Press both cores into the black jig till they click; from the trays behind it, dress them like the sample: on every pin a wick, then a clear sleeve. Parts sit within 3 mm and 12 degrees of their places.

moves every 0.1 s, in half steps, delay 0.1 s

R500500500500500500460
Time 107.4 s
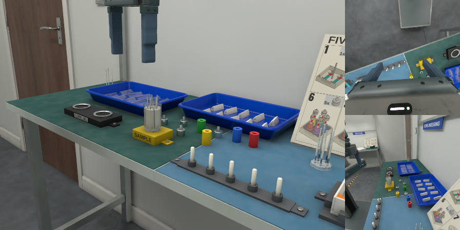C518 R482520381500600500444500583110e414406379

R506498499500500500460
R515498496500500500460
R530498492500500500472
R544500487
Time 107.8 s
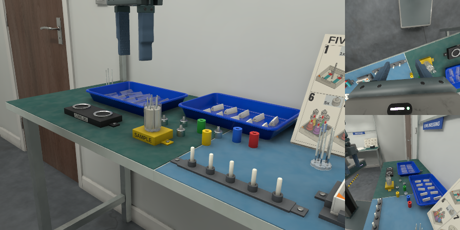C518 R485519380500600500444500583070e416407379

R541504488
R526510492
R510510497
hold
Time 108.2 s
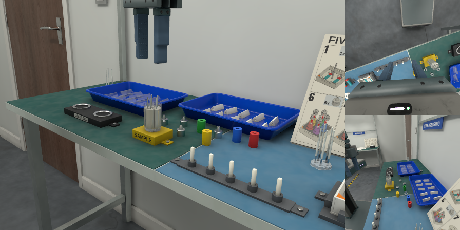C518 R491521378500600500444500583052e421409379

hold
R500500500
B505500500
B518500500
B535500500
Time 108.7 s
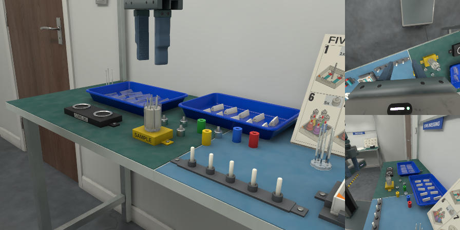C518 R492521379500600500444500583052e423409381

B547500500
B549500500
B541500500
B525500500
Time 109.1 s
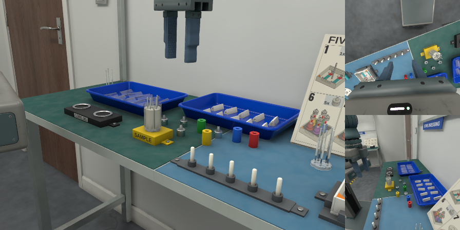C518 R508521389500600499444500583052e439409391

hold
hold
hold
hold
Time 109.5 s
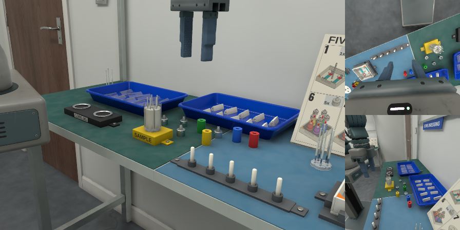C518 R510521391500600500444500583052e441409392

hold
hold
R513500499
R532500501500498500500
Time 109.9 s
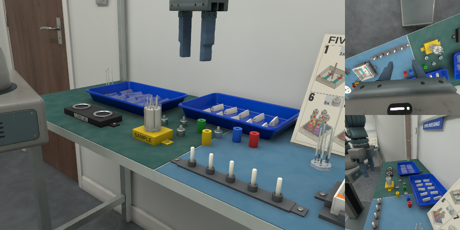C518 R511521391500600500444500583052e441410392

R562502503
R588502504500498500500
R613508505500496500500
R628512504
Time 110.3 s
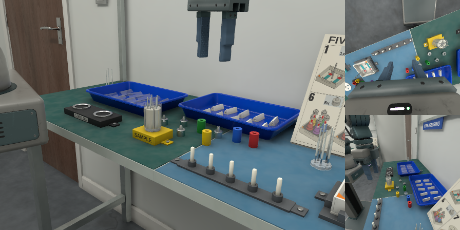C518 R528521392500600499442500582052e454416393

R631518503501496498500
R628522504
R621528503501496498500
R613532505
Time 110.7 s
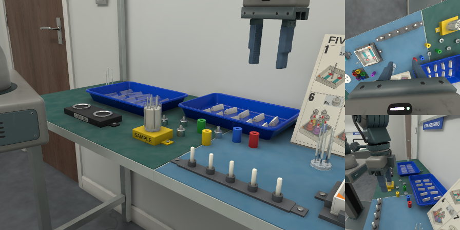C518 R551525392500600500441500581052e474433393

R604538503
R595544502501498498500
R585556502
R573566501498498499500
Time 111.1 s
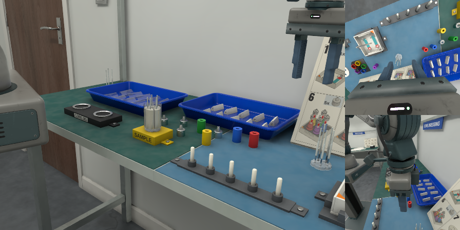C518 R574535392499600500439500579052e489455393

R553572501498498499500
R534570500
R517554500
R507536500
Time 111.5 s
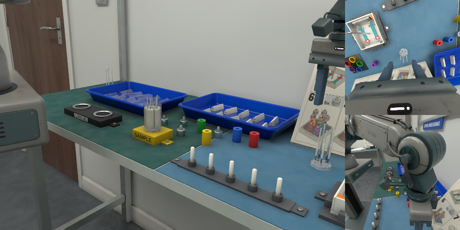C518 R582547392499600499438500579052e496474392

R502516501
hold
hold
hold
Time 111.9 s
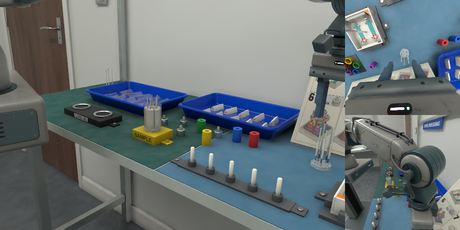C518 R583551393500600499438500579052e496475393

hold
R498508506500498500500
R495518511
R495530511500498500500
R497540508500498500500
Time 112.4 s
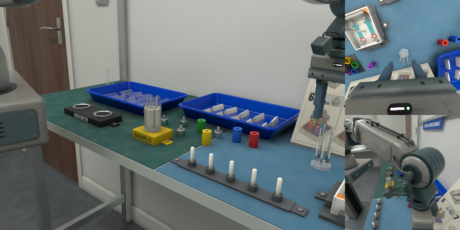C518 R582553394500600499438500578052e496475393

R499552504
R500560503
R500552500
R498538499
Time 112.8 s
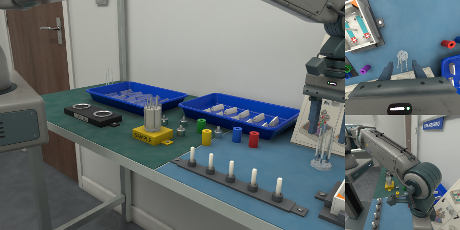C518 R582564395500600499437500577052e498481394

R500520500
R500510500
hold
hold
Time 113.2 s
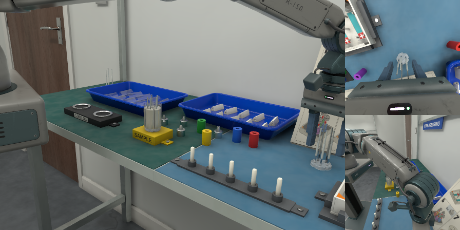C518 R582568395500600499437500577052e498483394

R500498500500500500460
R500498500500500500460
R500500500500500500460
hold
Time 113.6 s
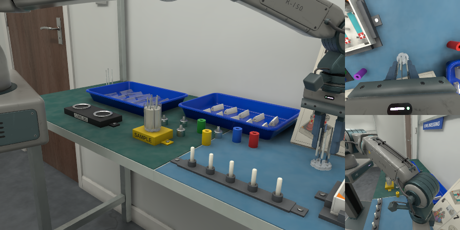C518 R582568394500600499437500577026e498483394

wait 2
R499494502
R496486502
R487474508
R478470514500498500500
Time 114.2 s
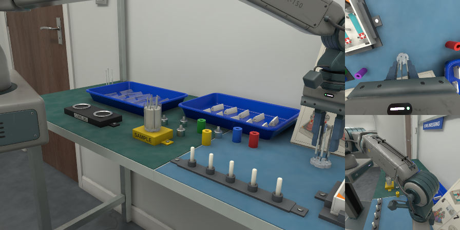C518 R580564395500600499437500577026e497479394

R461468526
R444470533500498500500
R426472545500498500500
R415474552500496500500
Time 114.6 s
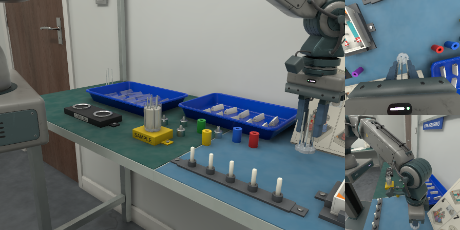C518 R570559402501600499436501577026e492461398

R404478561
R398480567500496503500
R390482571500496503500
R386484573499496502500
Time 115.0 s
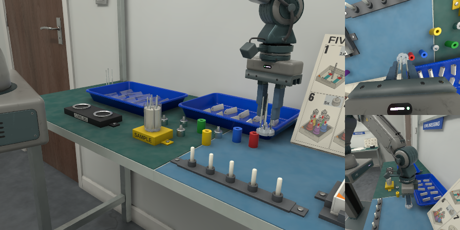C518 R550555415500600500434500575026e481443405

R383486573499496502500
R384486574
R384488574502496501500
R383490573
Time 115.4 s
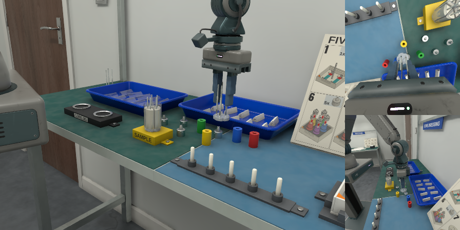C518 R526552431500600500432500573026e467430413

R381492572499496502500
R382492570499496502500
R382494570
R381494569502496501500
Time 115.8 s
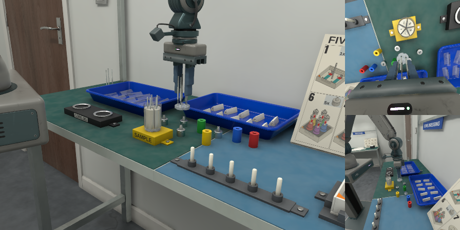C518 R502551446500600500430501572026e454423421

R379496565
R378498563500496500500
R377500561
R375500560499496502500
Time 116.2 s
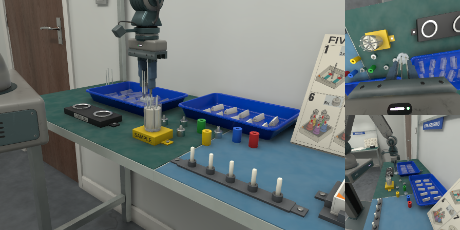C518 R477550460501600500428501570026e441418428

R374502555
R373506549502496501500
R374510545502496501500
R376512541500496500500
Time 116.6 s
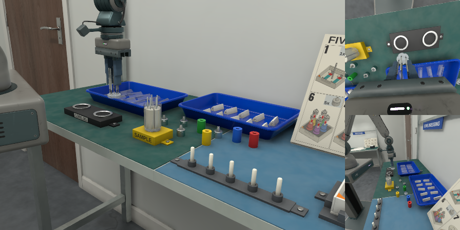C518 R451551471500600500427500568026e428416434

R391518535499496502500
R407522526
R433524518502498501500
R453524510
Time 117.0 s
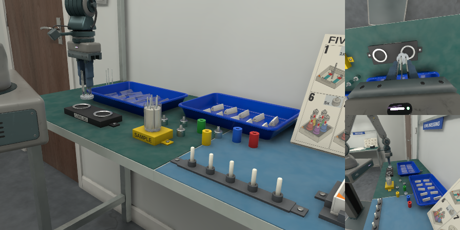C518 R432556477500600500425500566026e419418441

R474520506
R489514502
R497508500
hold
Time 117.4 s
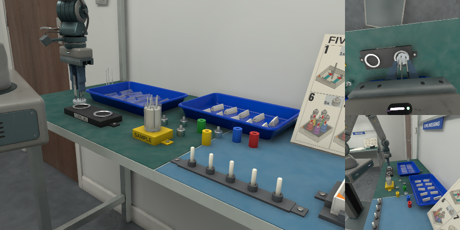C518 R428559478500600500425500566026e417420444

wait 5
R503502500
R506504499
R506504499
R504504501
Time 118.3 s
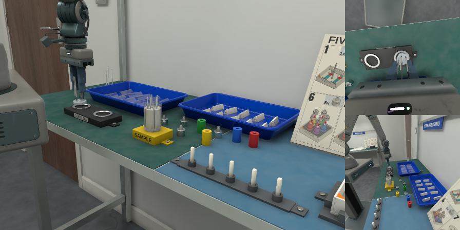C518 R429560478500600500425500566026e418420444

R504504501
R504504501
R503506500
R501506498
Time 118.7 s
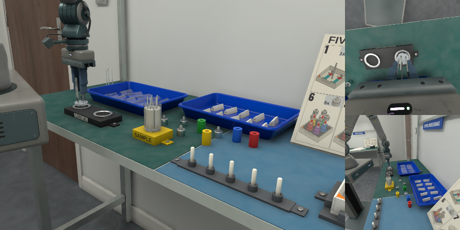C518 R430560478500600500425500566026e419421445

R500506500
R500506500
R500506500
R500506500
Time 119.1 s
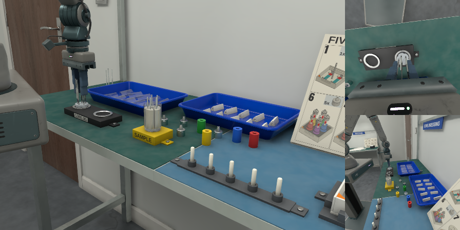C518 R430562478500600500425500566026e419422446

hold
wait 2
R500504500
R500510500
R500516500
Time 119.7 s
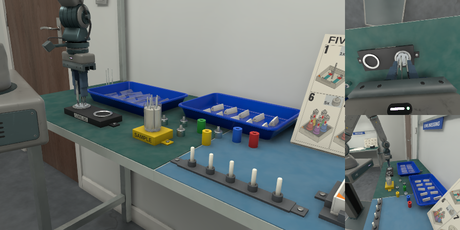C518 R430563478500600500425500566026e419423446

R500522500
R500526500
R500528500
hold
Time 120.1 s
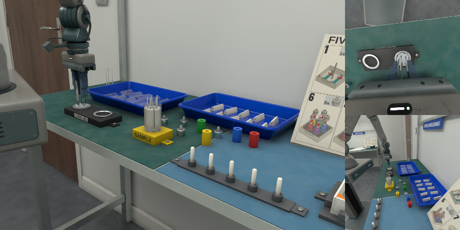C518 R430563478500600500425500566026e419423447

hold
R500516500
R500506500
R500500500
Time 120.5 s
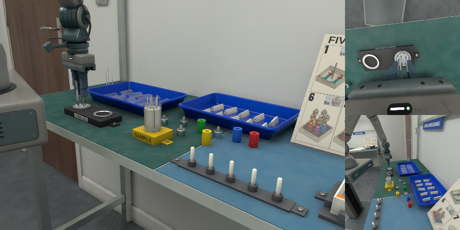C518 R430563478500600500425500566026e419423447

R500496500
hold
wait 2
R500496500500500500520
hold
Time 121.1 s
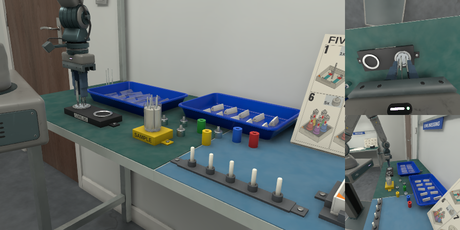C518 R430563478500600500425500566028e419423447

hold
hold
R500492500
R500476500
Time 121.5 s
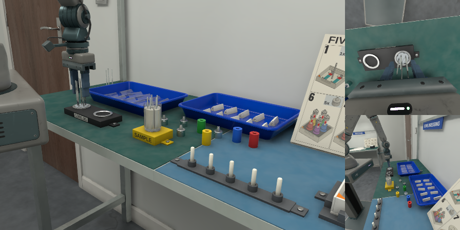C518 R430562478500600500425500566046e419422446

R500452500
R501428498
R501420508500498500500
R502426524500496500500
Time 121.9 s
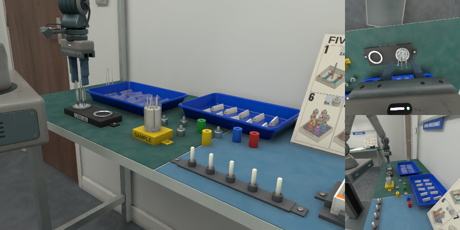C518 R430549478500600500425500566046e416415436

R505442558500492500506
R508454595497488500500
R510468623497486500500
R511480639500486500500
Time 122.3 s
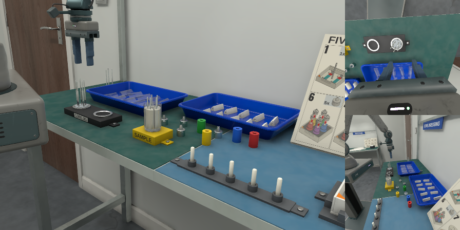C518 R432538496500600499420500560052e415416438

R510492643502484501500e506556581
R512498644502484501500e508568585
R511506641500486500500
R512514634501488498500
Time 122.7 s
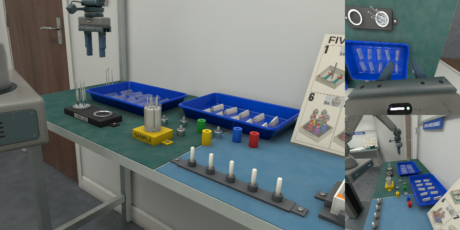C518 R434538525500600499414500551052e417430455

R511522624503488500500
R510528616503486500500
R511538601502488501500
R508548585502490501500
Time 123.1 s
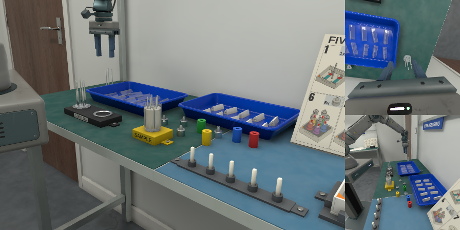C518 R437543549500600499410500543052e420450470

R506550556503494500500
R503542530503496500500
R500526510
R500512503
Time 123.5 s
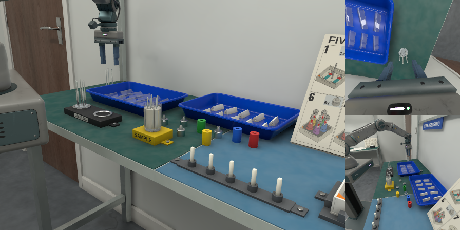C518 R437551557500600499408500540052e421463476

hold
hold
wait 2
R498518499500498500500
R496538499
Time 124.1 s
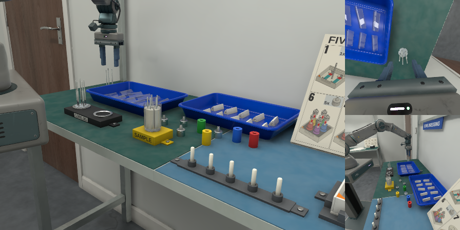C518 R437554557500600500408500539052e421463476

R496558499
R496564499500498500500
R498556499
R500540500
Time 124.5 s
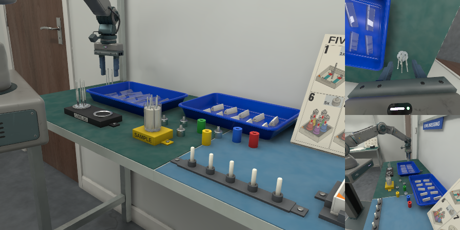C518 R437565557500600500408500538052e422469479

R500520500
R500510500
hold
hold
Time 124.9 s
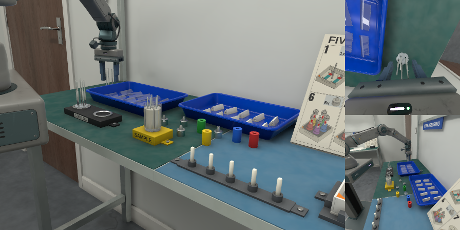C518 R437568557500600500408500538052e422471479

R500498500500500500460
R501498498500500500460
R500500500500500500460
hold
R500500500500500500460
R501500498500500500474
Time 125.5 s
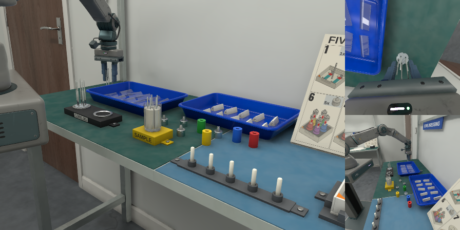C518 R437568557500600500408500538026e422472479

hold
hold
hold
R500492500
R500480497
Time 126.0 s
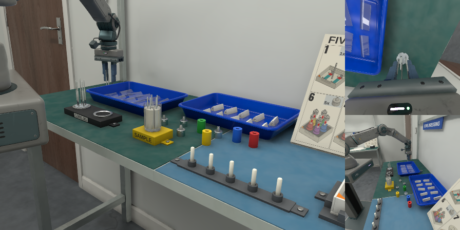C518 R437568557500600500408500538026e422471479

R501458488500502500500
R503440475500504500500
R508426451500506500500
R511424427500508500500
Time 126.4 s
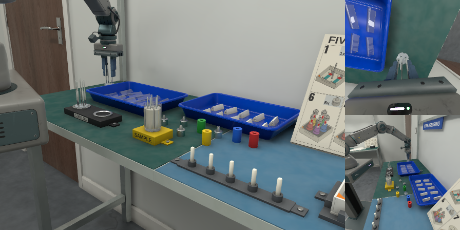C518 R437559554500600500408500540026e422459475

R515430400500510500500
R518442382497510500500
R521456369497512500500
R522468363497512500500
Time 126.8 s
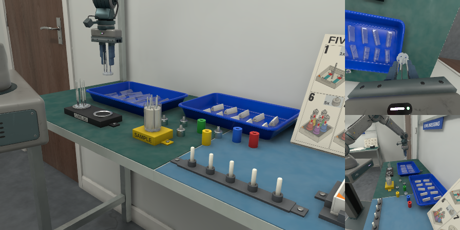C518 R440545533500600500411500546026e422435459

R523480356500512500500
R524488354500512500500
R525498353497514500500
R524508354497514500500
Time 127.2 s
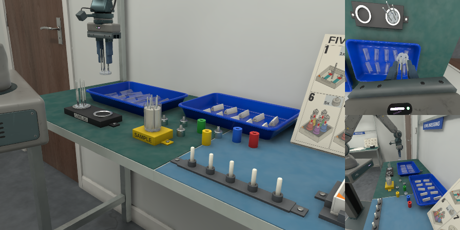C518 R444541503500600501416499554026e423420442

R523522356499512502500
R522532360499512502500
R520546376498512499500
R517554398498510499500
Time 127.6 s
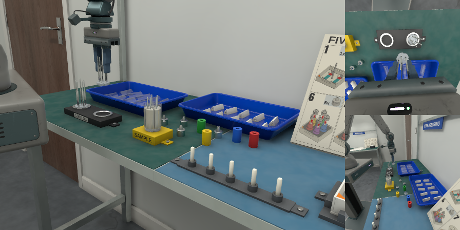C518 R449546474499600500421499562026e426415431

R510558428500508500500
R507552456500506500500
R504538481
R500522493
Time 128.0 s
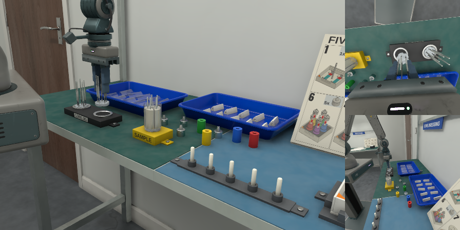C518 R450558461499600500425499566026e432418434

R498510499
R500504500
hold
hold
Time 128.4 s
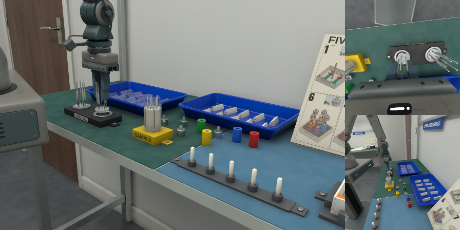C518 R450560460500600500424500566026e433419435

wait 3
R501500498
R501504498
R501506498
R501506498
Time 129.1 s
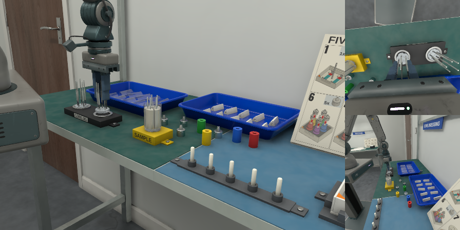C518 R450561460500600500424500566026e433419435

R501504498
R500506500
R500508500
R500508500
